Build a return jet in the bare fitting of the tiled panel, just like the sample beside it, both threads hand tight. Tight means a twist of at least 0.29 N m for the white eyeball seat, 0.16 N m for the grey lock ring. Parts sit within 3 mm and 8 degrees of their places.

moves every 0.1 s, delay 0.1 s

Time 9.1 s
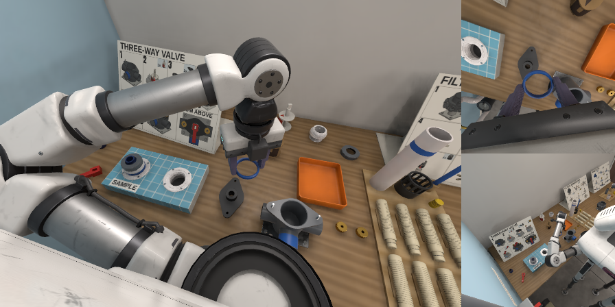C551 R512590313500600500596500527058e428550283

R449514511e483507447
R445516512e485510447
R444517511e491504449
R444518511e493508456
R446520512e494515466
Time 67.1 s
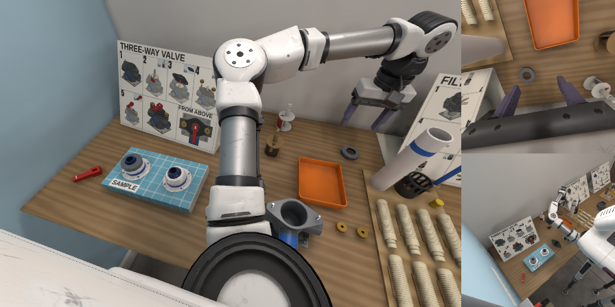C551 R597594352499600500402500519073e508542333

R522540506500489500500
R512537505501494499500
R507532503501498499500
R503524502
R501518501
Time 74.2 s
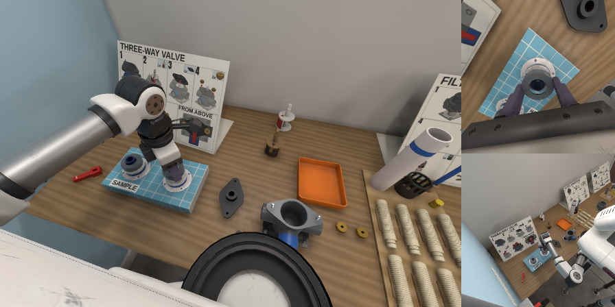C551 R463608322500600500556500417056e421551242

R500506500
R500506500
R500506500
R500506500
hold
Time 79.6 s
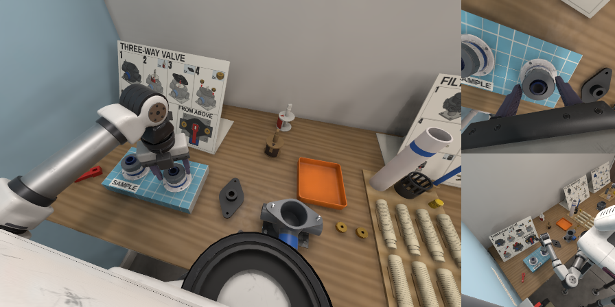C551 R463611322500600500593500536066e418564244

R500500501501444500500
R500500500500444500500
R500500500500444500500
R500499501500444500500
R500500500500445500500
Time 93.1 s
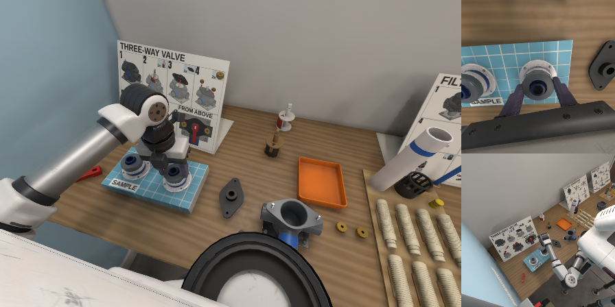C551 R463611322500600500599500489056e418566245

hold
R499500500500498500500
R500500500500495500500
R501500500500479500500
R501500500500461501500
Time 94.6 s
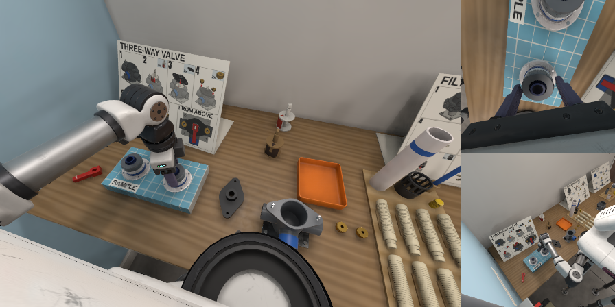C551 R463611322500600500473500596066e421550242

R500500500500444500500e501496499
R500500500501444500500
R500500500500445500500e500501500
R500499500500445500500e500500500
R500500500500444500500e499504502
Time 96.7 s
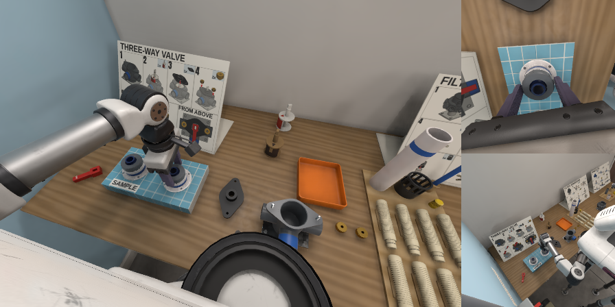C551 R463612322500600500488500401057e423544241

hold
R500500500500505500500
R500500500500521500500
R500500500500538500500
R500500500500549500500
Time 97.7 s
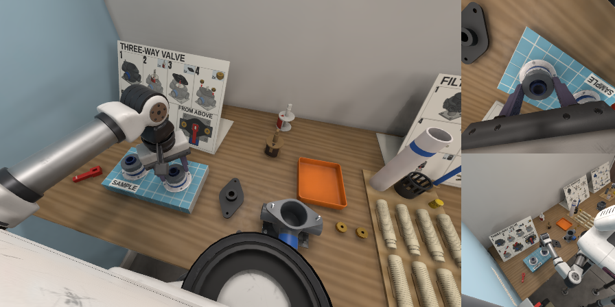C551 R463612322500600500408500461056e420555243

R500500499499555500500
R500500499500553500500
R499500499500541500500
R499500499499527500500
R499500499499520500500
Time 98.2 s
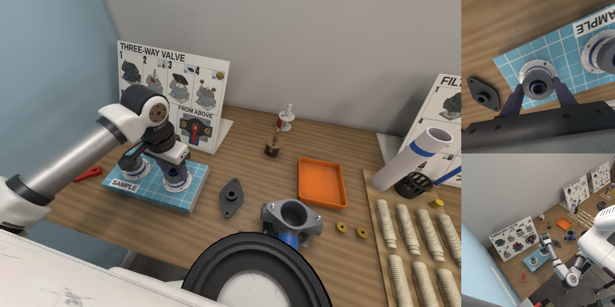C551 R463612322500600500412500548056e418563244

R499500499500518500500
R499500499499518500500
R499500499499520500500
R499500499499532500500e501493499
R499501499499545500500
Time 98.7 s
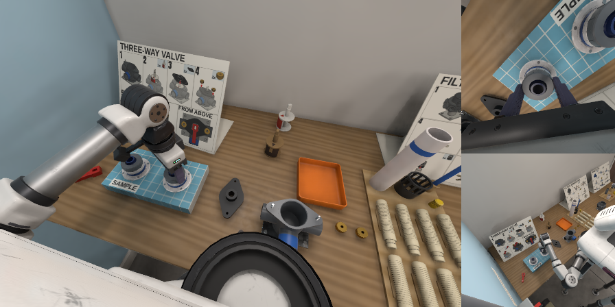C551 R463612322500600500434500575056e418566245

R499501499499553500500
R499501499499554500500e500501501
R499500499499546500500e501491498
R499501500499538500500
R499501500499533500500
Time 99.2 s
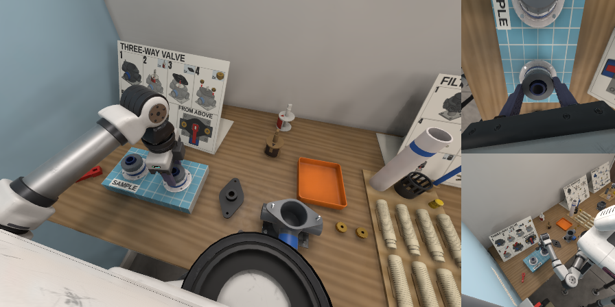C551 R463612322500600500505500600056e418565244

R499501500499533500500
R499500500499533501500e499501501
R499500500500531501500e502486498
R499500500500523501500
R499500500500516501500e501493499
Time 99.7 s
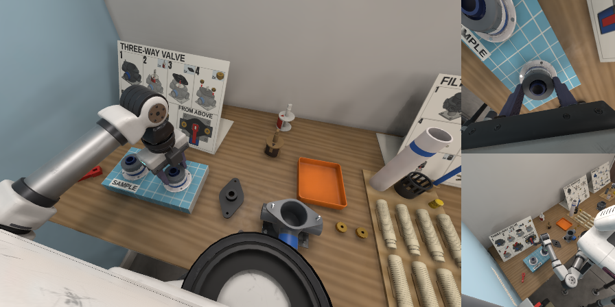C551 R463612322501600500564499577056e418565244

R500500500500497500500e500500500
hold
hold
hold
hold
R500500500500505500500
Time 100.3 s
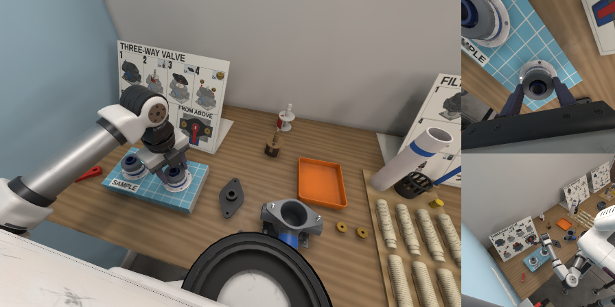C551 R463612322501600500568499573056e418564244

R500500500500510500500
R500500500500509500500
hold
hold
R500500500500501500514
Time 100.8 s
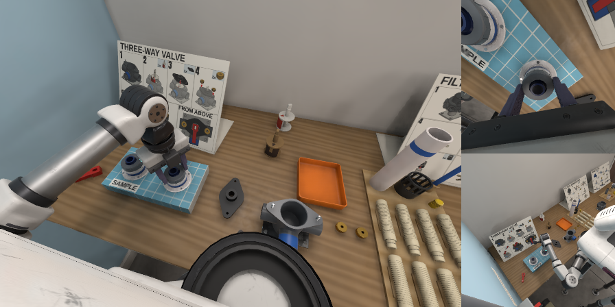C551 R463612322501600500574499567056e418565244

R500500500500501500510
hold
hold
hold
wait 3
R500489500
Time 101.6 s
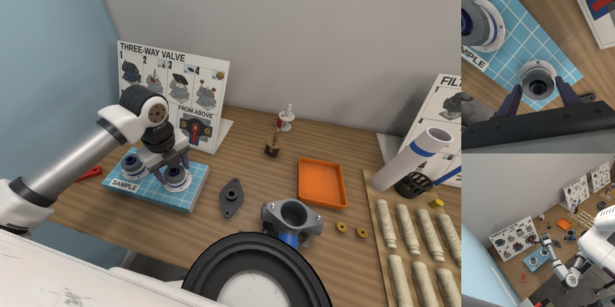C551 R463612322501600500575499566066e418565244

R500475500
R500461500e507463498
R501454500e510455497
R501454500
R501461500
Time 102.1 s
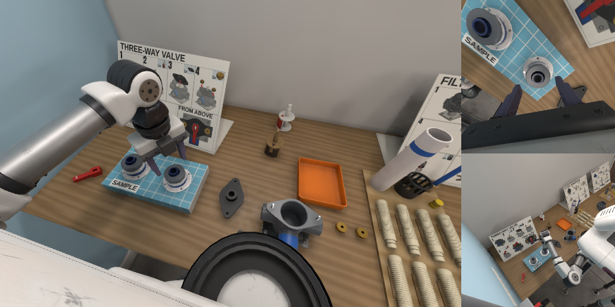C551 R463601322500600500575500566066e420553244

R500471500
R500480500
R500490500
hold
hold
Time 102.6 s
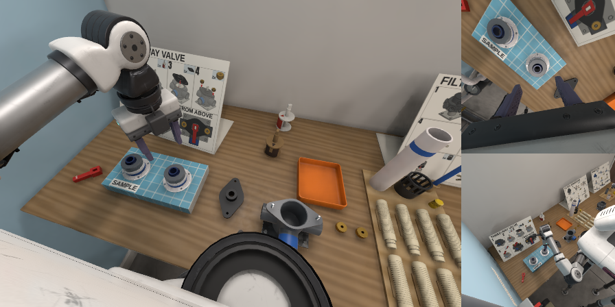C551 R463584322501600500575499567066e422547244

hold
hold
hold
hold
hold
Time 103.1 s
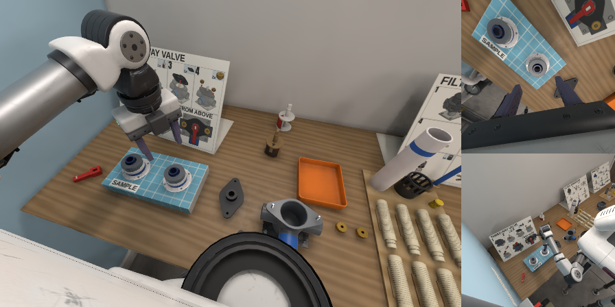C551 R463584322501600500575500567066e422547244

hold
hold
hold
hold
hold
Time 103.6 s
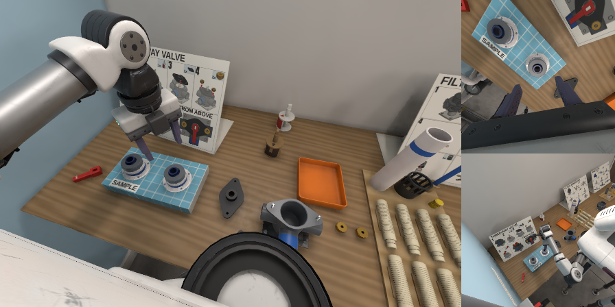C551 R463584322501600500575500567066e422547244

done
